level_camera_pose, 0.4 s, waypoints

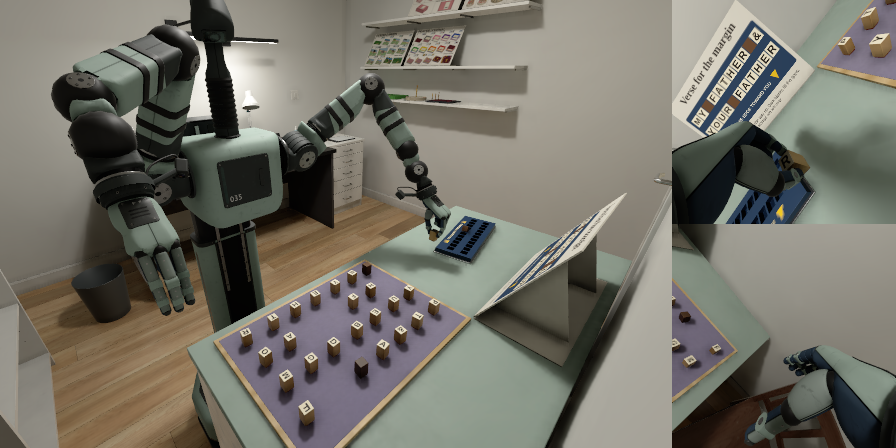R -223 258 342, 0 100 0, 67 0 -74, 81, tips 13 -10 103, 18 89 104, 3 90 105, -11 90 102. L 307 470 867, 0 100 0, -70 0 71, 7, tips 13 -25 104, 13 -52 105, 6 -37 53, -8 -35 48. Base. Camera 561, 0 45 89, 100 1 0
R444564336500600500567500426081t500500500i500500500m500500500r500500500 L577618467500600500430500571007t500500500i500500500m500500500r500500500 B500500500

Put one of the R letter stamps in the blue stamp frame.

R444565335 L600618488500600500425500566000t502484495i503516494m500499499r500499499
